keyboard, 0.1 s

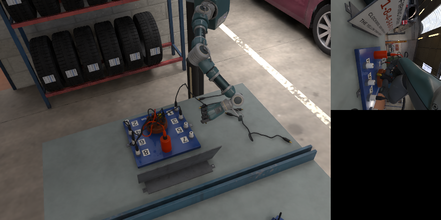R 107 1175 1172, -65 66 38, -64 -21 -74, 2, tips 19 37 105, 21 62 107, 6 45 63, -10 43 56, -22 42 51. Base. Camera 1283, -6 68 73, 100 9 0

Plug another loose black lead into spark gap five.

> a9 w3 i4 q1 j2 x2
